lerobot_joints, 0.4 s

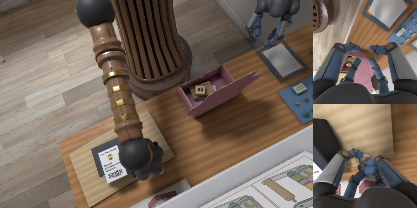R joints 6 33 4 52 -1 -84 -39, 766 -331 832, 1 1 -100, 86 50 2, 32, tips 0 -22 177, -15 0 151, 0 30 184, 25 0 113. L joints 9 -4 -2 121 9 -102 -108, 553 255 978, 27 -13 -96, 25 97 -6, 46, tips 0 32 179, 33 0 179, 0 -33 178, -33 0 179. Torso joints 569. Base. Camera 837 -271 1601, -33 8 -94, 42 91 -7
{"right_j1.pos": 6.0, "right_j2.pos": 32.9, "right_j3.pos": 3.5, "right_j4.pos": 52.1, "right_j5.pos": -1.3, "right_j6.pos": -84.1, "right_j7.pos": -39.0, "right_grip.pos": 17, "right_thumb_x.pos": 0.0, "right_thumb_y.pos": -21.8, "right_thumb_z.pos": 177.3, "right_index_x.pos": -15.0, "right_index_y.pos": 0.0, "right_index_z.pos": 151.1, "right_middle_x.pos": 0.2, "right_middle_y.pos": 30.0, "right_middle_z.pos": 184.3, "right_ring_x.pos": 25.1, "right_ring_y.pos": 0.0, "right_ring_z.pos": 112.9, "left_j1.pos": 9.5, "left_j2.pos": -3.9, "left_j3.pos": -2.1, "left_j4.pos": 121.0, "left_j5.pos": 9.4, "left_j6.pos": -102.4, "left_j7.pos": -108.4, "left_grip.pos": 23, "left_thumb_x.pos": 0.0, "left_thumb_y.pos": 32.5, "left_thumb_z.pos": 178.7, "left_index_x.pos": 33.0, "left_index_y.pos": 0.2, "left_index_z.pos": 178.8, "left_middle_x.pos": -0.4, "left_middle_y.pos": -32.9, "left_middle_z.pos": 178.5, "left_ring_x.pos": -32.6, "left_ring_y.pos": 0.3, "left_ring_z.pos": 178.7, "t1.pos": 569.0, "forward.pos": 0.0, "left.pos": 0.0, "turn_left.pos": 0.0}

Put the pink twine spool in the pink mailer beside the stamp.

{"right_j1.pos": 6.0, "right_j2.pos": 33.0, "right_j3.pos": 3.4, "right_j4.pos": 52.6, "right_j5.pos": -1.6, "right_j6.pos": -85.3, "right_j7.pos": -38.8, "right_grip.pos": 9, "right_thumb_x.pos": 0.0, "right_thumb_y.pos": -8.3, "right_thumb_z.pos": 169.8, "right_index_x.pos": -17.1, "right_index_y.pos": 0.0, "right_index_z.pos": 149.1, "right_middle_x.pos": -1.7, "right_middle_y.pos": 20.9, "right_middle_z.pos": 181.5, "right_ring_x.pos": 25.6, "right_ring_y.pos": 0.0, "right_ring_z.pos": 113.3, "left_j1.pos": 9.5, "left_j2.pos": -3.8, "left_j3.pos": -2.1, "left_j4.pos": 121.0, "left_j5.pos": 9.4, "left_j6.pos": -102.4, "left_j7.pos": -108.4, "left_grip.pos": 23, "left_thumb_x.pos": 0.0, "left_thumb_y.pos": 33.1, "left_thumb_z.pos": 178.8, "left_index_x.pos": 33.6, "left_index_y.pos": -0.5, "left_index_z.pos": 179.6, "left_middle_x.pos": -0.5, "left_middle_y.pos": -32.9, "left_middle_z.pos": 178.5, "left_ring_x.pos": -33.0, "left_ring_y.pos": 0.2, "left_ring_z.pos": 178.5, "t1.pos": 568.7, "forward.pos": 0.0, "left.pos": 0.0, "turn_left.pos": 0.0}
